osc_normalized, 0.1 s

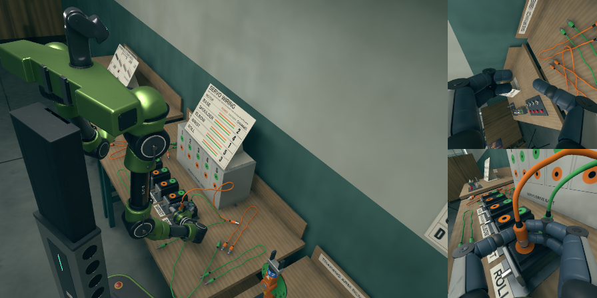R 415 -105 108, 74 64 -21, 64 -76 -10, 12, tips 0 -16 128, 12 12 129, -12 14 129. L 661 403 335, 83 25 -49, -48 -10 -87, 30, tips 0 24 130, 12 -22 130, -12 -22 130. Base. Camera -516 -884 1359, 69 43 -59, 59 -80 11

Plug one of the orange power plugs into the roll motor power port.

[0.000, 0.000, -0.005, 0.000, 0.000, 0.000, 1.00, 0.000, 0.000, 0.000, 0.000, 0.000, 0.000, 0.000, 0.000, 0.000, 0.000, 0.000, 0.000, 0.000, 0.000, 0.000, 0.53, 0.000, 0.000, 0.000, 0.000, 0.000, 0.000, 0.000, 0.000, 0.000, 0.000, 0.000, 0.000]
